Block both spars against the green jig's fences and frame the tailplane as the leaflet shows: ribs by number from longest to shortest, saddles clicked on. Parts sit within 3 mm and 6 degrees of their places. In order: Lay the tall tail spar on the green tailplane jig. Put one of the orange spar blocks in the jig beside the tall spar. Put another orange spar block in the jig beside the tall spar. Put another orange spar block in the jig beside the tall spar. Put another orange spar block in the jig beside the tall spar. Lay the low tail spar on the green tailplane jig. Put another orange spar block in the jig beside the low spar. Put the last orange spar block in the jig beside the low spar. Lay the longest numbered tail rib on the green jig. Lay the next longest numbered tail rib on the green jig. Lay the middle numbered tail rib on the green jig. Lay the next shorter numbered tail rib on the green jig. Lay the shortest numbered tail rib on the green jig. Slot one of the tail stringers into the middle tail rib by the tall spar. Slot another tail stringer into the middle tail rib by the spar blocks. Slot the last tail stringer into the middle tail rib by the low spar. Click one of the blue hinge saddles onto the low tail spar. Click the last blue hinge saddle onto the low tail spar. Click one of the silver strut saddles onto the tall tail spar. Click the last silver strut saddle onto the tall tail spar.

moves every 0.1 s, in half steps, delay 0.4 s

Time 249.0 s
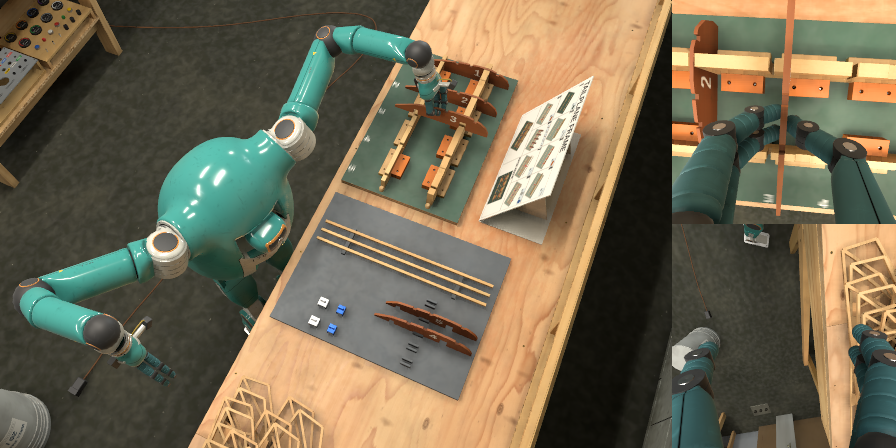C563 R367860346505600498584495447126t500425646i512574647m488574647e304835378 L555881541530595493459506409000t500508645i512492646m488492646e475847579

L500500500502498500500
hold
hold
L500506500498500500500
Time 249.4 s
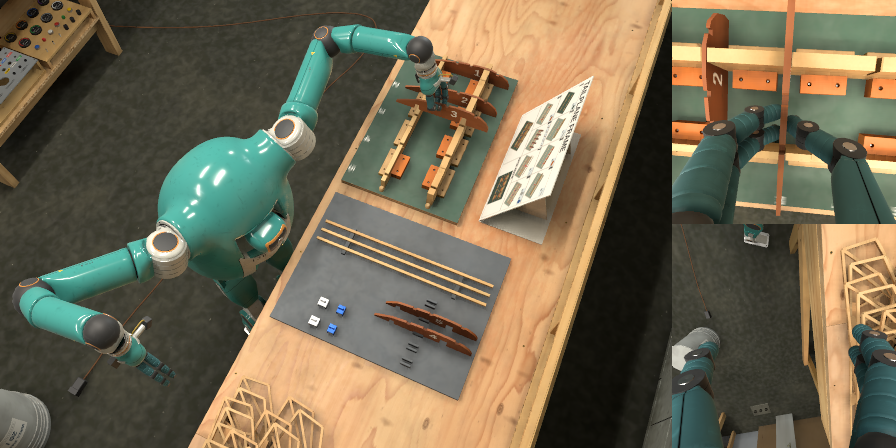C563 R366860346505600498584495447126t500425646i512574647m488574647e304835378 L556883546530595493459506409000t500508645i512492646m488492646e474848580

L500512500496502500500
L500516500496502500500
L500518500
L500524498
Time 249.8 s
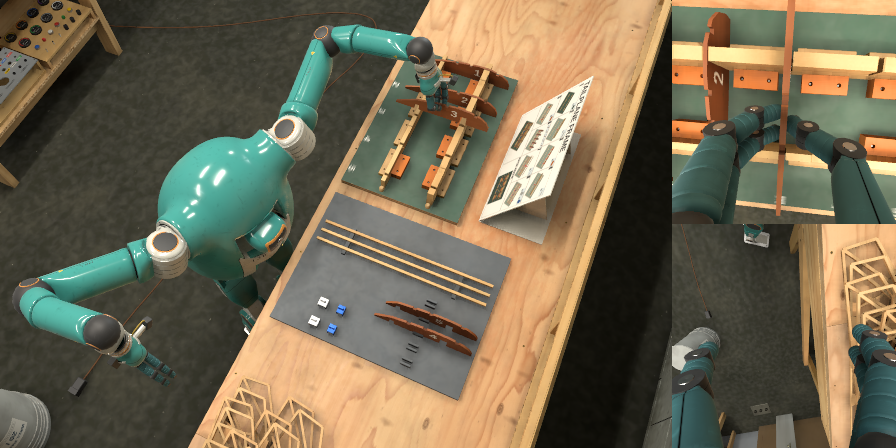C563 R367860346505600499585495447126t500425646i512574647m488574647e304835378 L556883546530595494460507409000t500508645i512492646m488492646e474848579

L500532500
L500534500
L500530500e494512502
L500526500
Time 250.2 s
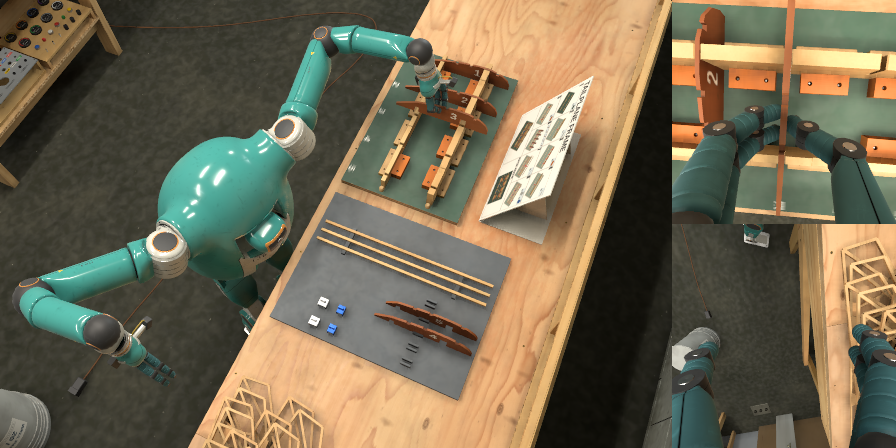C563 R367860346505600498584495447126t500425646i512574647m488574647e304835378 L556886546530595492459505409000t500508645i512492646m488492646e473848580

L500526500
L500526500
L500526500
L500524500
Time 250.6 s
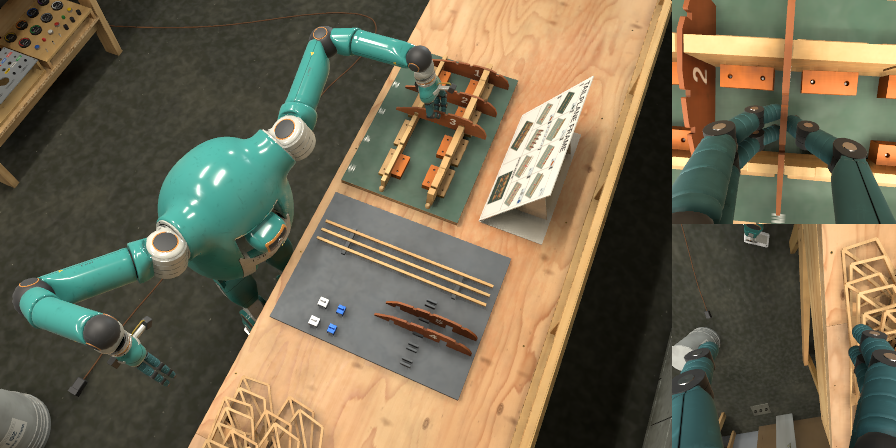C563 R367860346505600498584495447126t500425646i512574647m488574647e304835378 L556893546530595492459505409000t500508645i512492646m488492646e472849580

L500520500
L500512500
hold
Lt500476486
